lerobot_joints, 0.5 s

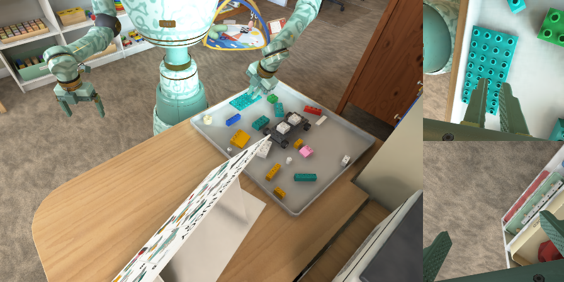R joints 7 -2 11 95 136 122 127, 372 -294 819, 0 0 -100, 0 100 0, 110. L joints 10 60 -44 105 93 -87 7, 256 320 834, -23 -21 -95, 71 63 -31, 15. Torso joints 442. Base. Camera 1057 169 1440, -67 0 -74, -2 100 1
{"right_j1.pos": 6.8, "right_j2.pos": -1.5, "right_j3.pos": 11.1, "right_j4.pos": 95.1, "right_j5.pos": 135.6, "right_j6.pos": 122.1, "right_j7.pos": 126.6, "right_grip.pos": 100, "left_j1.pos": 10.0, "left_j2.pos": 60.3, "left_j3.pos": -43.8, "left_j4.pos": 104.9, "left_j5.pos": 93.2, "left_j6.pos": -86.5, "left_j7.pos": 7.1, "left_grip.pos": 14, "t1.pos": 442.5, "forward.pos": 0.0, "left.pos": 0.0, "turn_left.pos": 0.0}

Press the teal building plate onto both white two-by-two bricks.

{"right_j1.pos": 6.8, "right_j2.pos": -1.5, "right_j3.pos": 11.1, "right_j4.pos": 95.1, "right_j5.pos": 135.6, "right_j6.pos": 122.1, "right_j7.pos": 126.6, "right_grip.pos": 100, "left_j1.pos": 8.5, "left_j2.pos": 59.2, "left_j3.pos": -45.0, "left_j4.pos": 106.2, "left_j5.pos": 91.6, "left_j6.pos": -85.4, "left_j7.pos": 8.7, "left_grip.pos": 14, "t1.pos": 442.5, "forward.pos": 0.0, "left.pos": 0.0, "turn_left.pos": 0.0}
